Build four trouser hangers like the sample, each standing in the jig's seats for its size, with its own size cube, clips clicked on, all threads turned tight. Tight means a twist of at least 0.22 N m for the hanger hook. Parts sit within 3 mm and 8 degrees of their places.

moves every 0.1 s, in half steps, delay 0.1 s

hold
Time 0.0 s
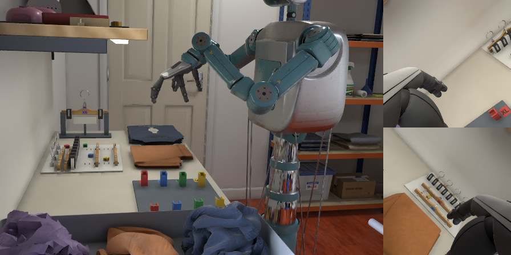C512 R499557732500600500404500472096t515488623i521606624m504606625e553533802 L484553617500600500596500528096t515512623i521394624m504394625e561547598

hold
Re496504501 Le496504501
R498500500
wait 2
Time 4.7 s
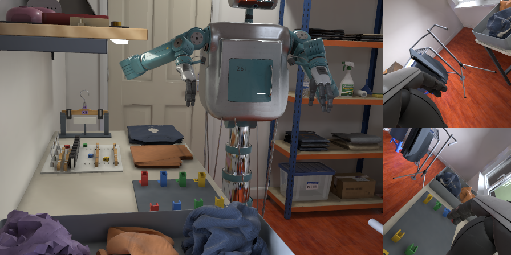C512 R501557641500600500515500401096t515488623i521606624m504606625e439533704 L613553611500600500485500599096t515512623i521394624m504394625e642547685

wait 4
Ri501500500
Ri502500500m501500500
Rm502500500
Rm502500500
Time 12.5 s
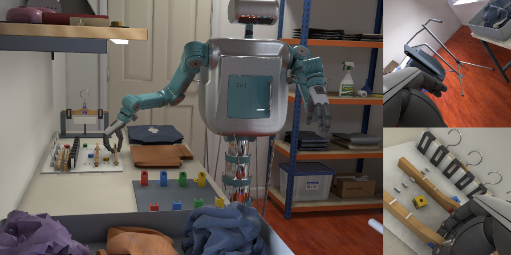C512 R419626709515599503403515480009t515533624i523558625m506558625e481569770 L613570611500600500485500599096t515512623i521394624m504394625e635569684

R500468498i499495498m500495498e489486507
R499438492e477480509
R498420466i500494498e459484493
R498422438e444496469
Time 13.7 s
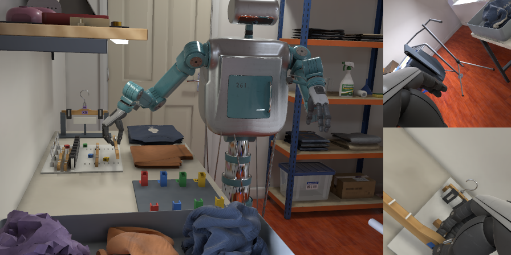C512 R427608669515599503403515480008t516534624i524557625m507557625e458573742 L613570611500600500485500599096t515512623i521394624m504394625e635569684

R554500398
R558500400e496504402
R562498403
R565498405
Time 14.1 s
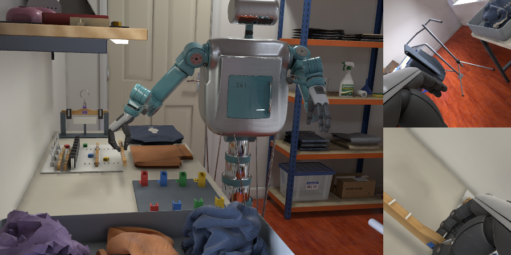C512 R438608647515599503403515480008t516534624i524557625m507557625e456575722 L613570611500600500485500599096t515512623i521394624m504394625e635569684

R567500407
R569500409
R573500410
R575498410
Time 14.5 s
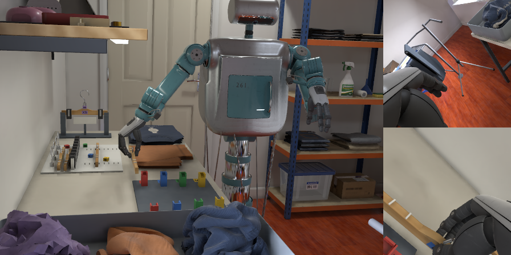C512 R451608628514599503403515480008t516534624i524557625m507557625e461576701 L613570611500600500485500599096t515512623i521394624m504394625e635569684

R574498412t501509497
R574498412
R574500412
R576500412
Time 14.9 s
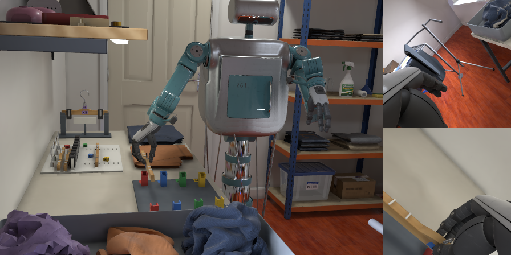C512 R467608609515599503403515480008t516534624i524557625m507557625e473575683 L613570611500600500485500599096t515512623i521394624m504394625e635569684

R576502412
R572504416
R556516432
R538526453
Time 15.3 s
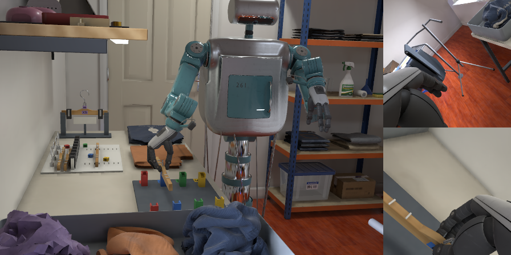C512 R482608591515599503403515480008t516534624i524557625m507557625e488568666 L613570611500600500485500599096t515512623i521394624m504394625e635569684

R517520476
R505508491
hold
hold
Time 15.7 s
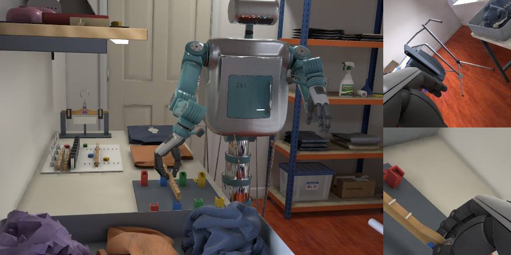C512 R487612584515599503403515480008t516534624i524557625m507557625e494563661 L613570611500600500485500599096t515512623i521394624m504394625e635569684

R498506500499504506500
R498510498500506514500
R500508498
R500502500
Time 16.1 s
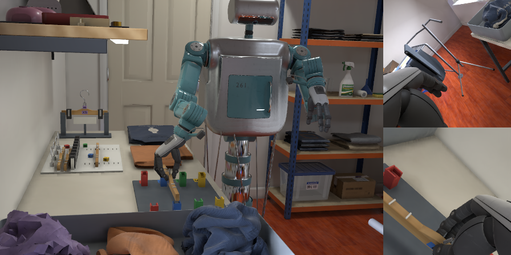C512 R487613584510599502402511482008t516534624i524557625m507557625e496563660 L613570611500600500485500599096t515512623i521394624m504394625e635569684

Rt502509497
hold
hold
R500500500500500502500
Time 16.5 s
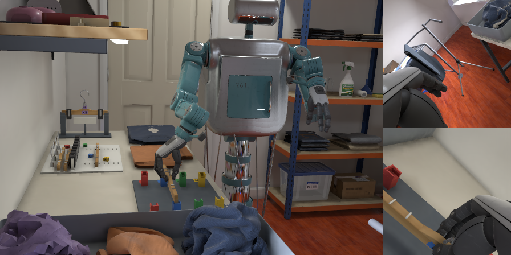C512 R487613584509600502402509482008t516534624i524557625m507557625e496563660 L613570611500600500485500599096t515512623i521394624m504394625e635569684

hold
R502504500
R502508500
R500510500
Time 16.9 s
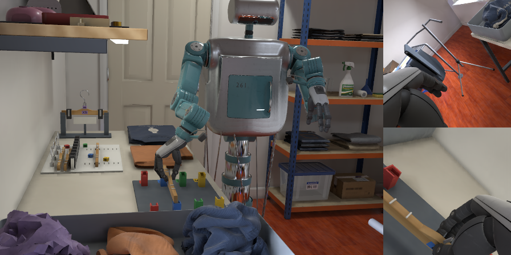C512 R487614584508600502402508482008t516534624i524557625m507557625e496563660 L613570611500600500485500599096t515512623i521394624m504394625e635569684

R500512500
R500516500
R500520502
R500518502
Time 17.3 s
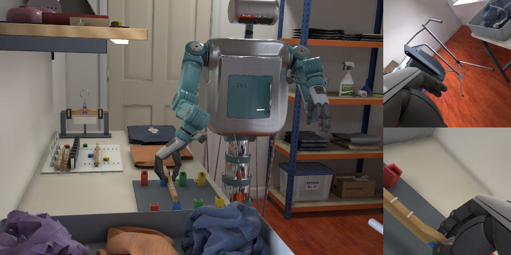C512 R487615584508600502402508482007t516534624i524557625m507557625e497563660 L613570611500600500485500599096t515512623i521394624m504394625e635569684

R500514502
L500500500
hold
hold
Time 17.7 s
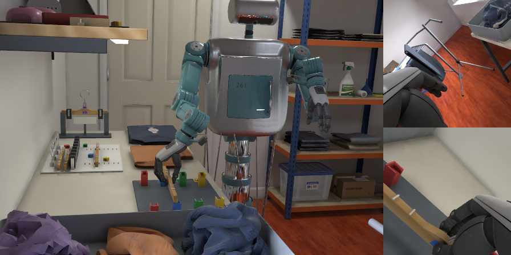C512 R487616584508600502402508482007t516534624i524557625m507557625e497563660 L613570612500600500485500599096t515512623i521394624m504394625e635569684

R500502500
R500496500500500502500
R502494500499498508500
R504496501498496512500
R504498501499496508500
hold
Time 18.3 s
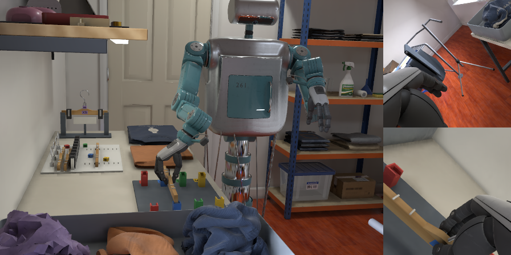C512 R487616584503600501402503481008t517534624i524557625m507557625e497563660 L613570611500600500485500599096t515512623i521394624m504394625e635569684

hold
hold
R502500500500500502500
hold
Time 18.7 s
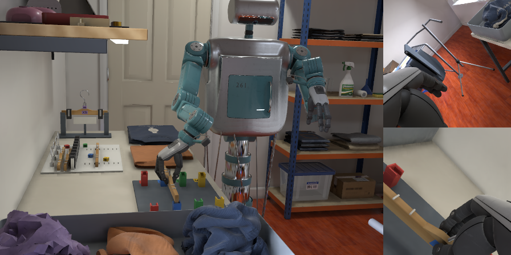C512 R487616584502600502402502480008t517534624i524557625m507557625e498564661 L613570611500600500485500599096t515512623i521394624m504394625e635569684

R500502500498500502500
R500506500
R500510500
R500512500
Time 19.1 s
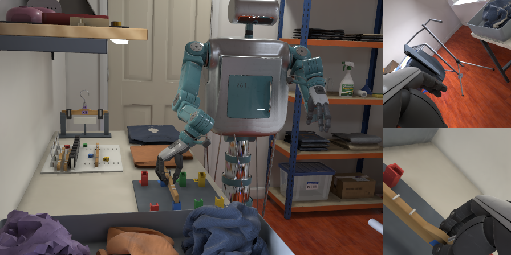C512 R487617584500600501402500480008t517534624i524557625m507557625e498564661 L613570611500600500485500599096t515512623i521394624m504394625e635569684

R500512500
R500512500
R500512500
hold
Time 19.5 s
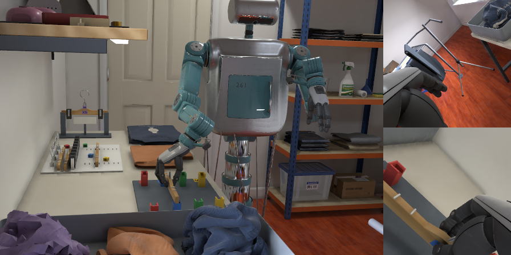C512 R487618584500600501402500480007t516534624i524557625m507557625e499564661 L613570612500600500485500599096t515512623i521394624m504394625e635569684

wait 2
Rt500508498i498495498m500497499
hold
Rt500505499i499497499m500498499
Rt500501500i501500500m500499500
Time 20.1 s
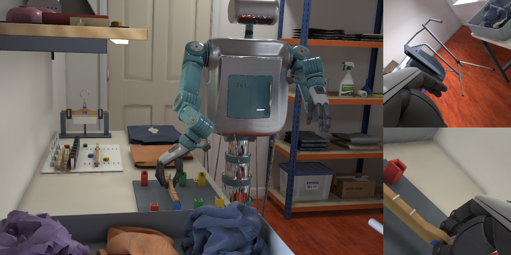C512 R487620584500600501402500480008t516534624i524557625m507557625e499564661 L613570611500600500485500599096t515512623i521394624m504394625e635569684

Rt500499500i501501500m500501500
Rt500499500i501502500m500502500
Rt500498500i500502500m500503500
Rt501498500i500503500m500503500
Rt500494500i500507500m500507500
Rt499496500
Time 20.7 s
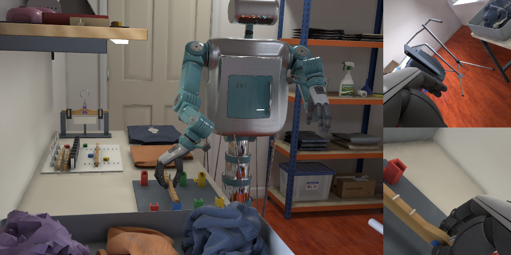C512 R487620584500600501402500480014t516531624i525560625m507561625e499564661 L613570611500600500485500599096t515512623i521394624m504394625e635569684

Ri499505500
hold
R500486500
R500456502e482498500
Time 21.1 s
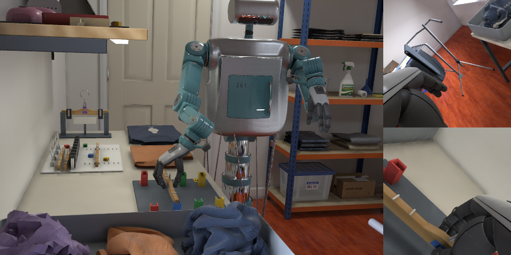C512 R487620584500600501402500480023t515527624i524566625m507566625e499564661 L613570611500600500485500599096t515512623i521394624m504394625e635569684

R492440519
R477450555
R461470588
R450486601
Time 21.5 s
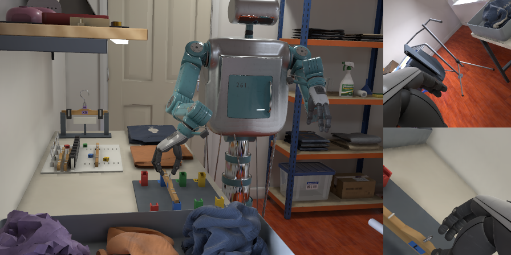C512 R484609591500600500402500480023t515527624i524566625m507566625e492567665 L613570611500600500485500599096t515512623i521394624m504394625e635569684

R442496600
R433500595
R425500590
R420500585e426504582
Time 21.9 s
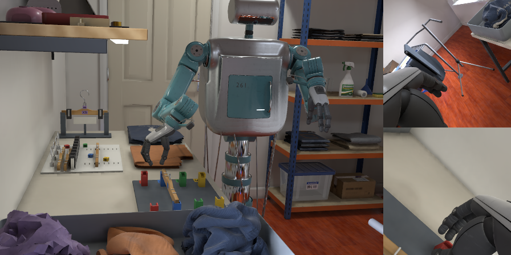C512 R472608611500600500402500480023t515527624i524566625m507566625e477577682 L613570611500600500485500599096t515512623i521394624m504394625e635569684

R415500577
R413500574
R413500574
R413500574
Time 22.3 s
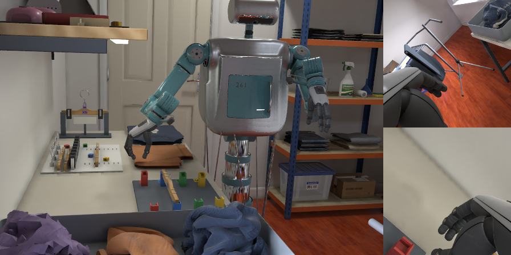C512 R454608628500600500402500480023t515527624i524566625m507566625e462577700 L613570611500600500485500599096t515512623i521394624m504394625e635569684

R413500574
R415500575
R417498579
R420500583e479476591
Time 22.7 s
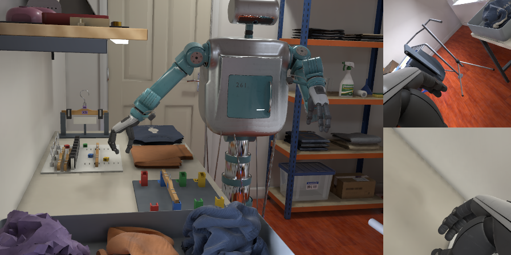C512 R436608643500600501402500480023t515527624i524566625m507566625e454573718 L613570611500600500485500599096t515512623i521394624m504394625e635569684

R424500586e489476592
R429500590e499478591
R433500591
R435500595
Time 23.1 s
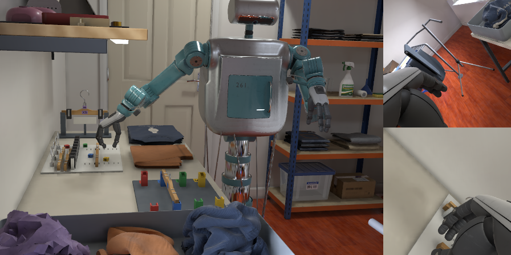C512 R421608662500600501402500480023t515527624i524566625m507566625e451568737 L613570611500600500485500599096t515512623i521394624m504394625e635569684

R442500598
R446500602e527474585
R451500605e530470581
R455500606e536472576
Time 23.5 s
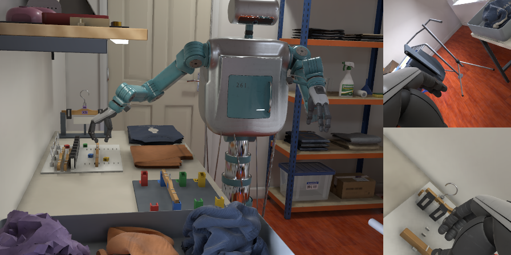C512 R409607683500600501402500480023t515527624i524566625m507566625e456564755 L613570611500600500485500599096t515512623i521394624m504394625e635569684

R461504606e547486567
R467514605498500500500e559502553
R473528590e564524530
R481546559e547530508
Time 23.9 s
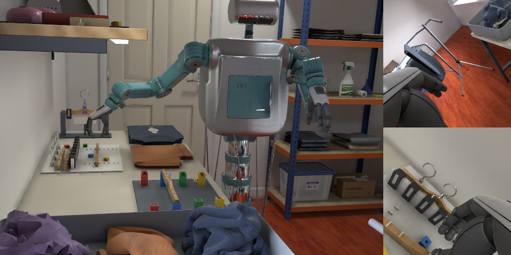C512 R401609705500600500402500480023t515527624i524566625m507566625e466561769 L613570611500600500485500599096t515512623i521394624m504394625e635569684

R487546528e524524495
R495528509
R498508500
R500500500
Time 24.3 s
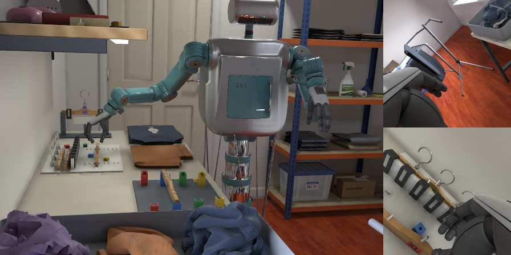C512 R399616710500600500402500480023t515527624i524566625m507566625e472565769 L613570611500600500485500599096t515512623i521394624m504394625e635569684

hold
R500502500
R500522500
R502546500500500502500
R502556498
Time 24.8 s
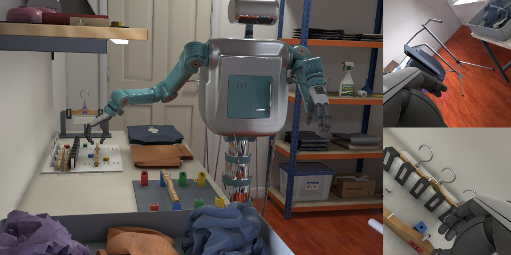C512 R399619710500600500402500480023t515527624i524566625m507566625e472566769 L613570611500600500485500599096t515512623i521394624m504394625e635569684

R500548498
R500530500
hold
hold
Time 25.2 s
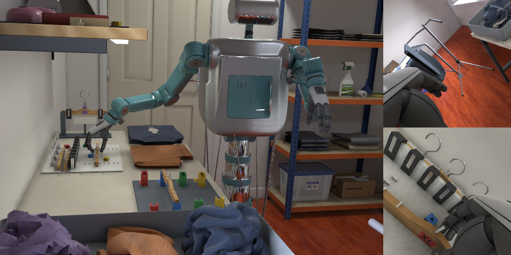C512 R399628710499600500402499480023t515527624i524566625m507566625e475570766 L613570611500600500485500599096t515512623i521394624m504394625e635569684

Rt500503500i500498500m500498500
Rt500505500i500495500m500496500
Rt500505500m500496500
Rt500504500i500495500m500495500
Rt500504500i500495500m500495500
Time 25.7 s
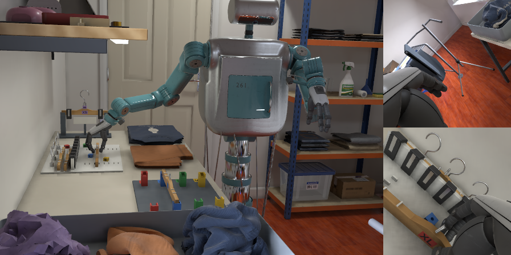C512 R399628710499600500402499480016t515531624i524562625m507563625e475570766 L613570611500600500485500599096t515512623i521394624m504394625e635569684

Rt500504500i500495500m500495500
Rt500504500i500495500m500495500
Rt500501500i500499500m499500500
Rt500506498i500498499m499499499
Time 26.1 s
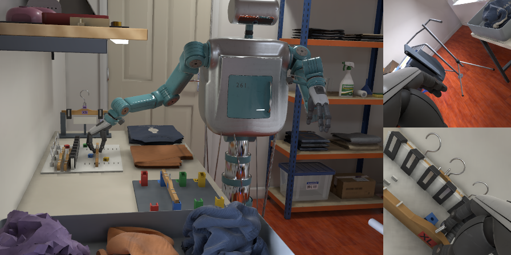C512 R399628710499600500402499480009t515534625i524558626m507558625e475570766 L613570611500600500485500599096t515512623i521394624m504394625e635569684

Rt501510496i499497498m499497498
R500498498i499496498
R499472496t501509497i499494498m500495498
R499440492
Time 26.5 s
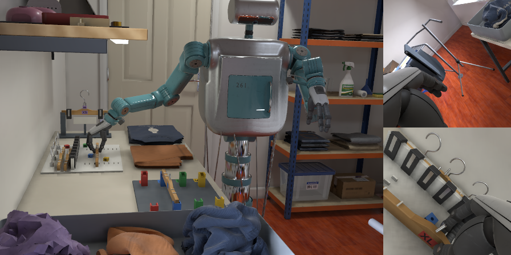C512 R399628710499600500402499480008t516535624i524558625m506558625e475570766 L613570611500600500485500599096t515512623i521394624m504394625e635569684

R498418470
R501418443
R507440414e449498460
R517466395e448508440
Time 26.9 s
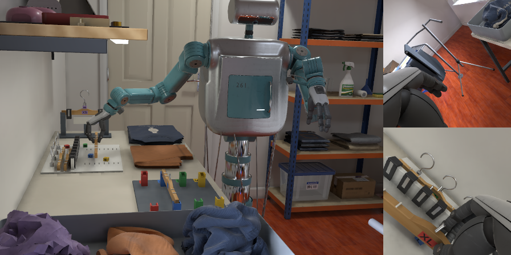C512 R399615706499600500402499480007t515535624i524558625m506558625e470567766 L613570612500600500485500599096t515512623i521394624m504394625e635569684

R524486388e454516427
R528494388
R532500389
R536500389500500498500
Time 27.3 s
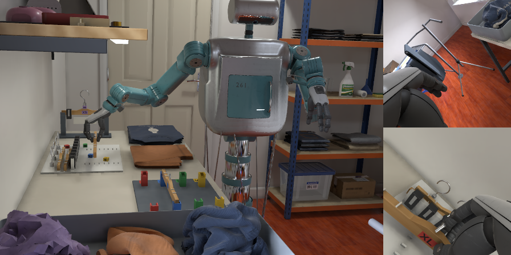C512 R403609682499600500402499480007t515535624i524557625m506558625e460570752 L613570611500600500485500599096t515512623i521394624m504394625e635569684

R541498392e473512413
R545498395e477508414
R551498397e487506413
R556498398e495506410
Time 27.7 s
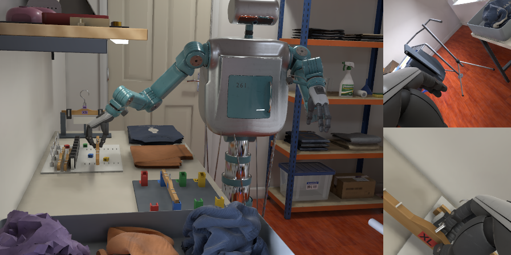C512 R410609662500600500402500480007t515535624i524557625m506558625e455573734 L613570611500600500485500599096t515512623i521394624m504394625e635569684

R560498400
R564500403
R567498405
R569500409
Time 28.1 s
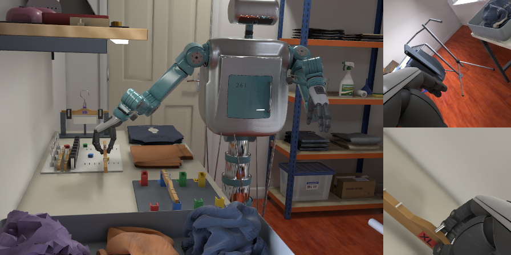C512 R423609638500600501402500480007t515535624i524557625m506558625e455574715 L613570611500600500485500599096t515512623i521394624m504394625e635569684

R573500410
R576500412
R578498412
R578498414
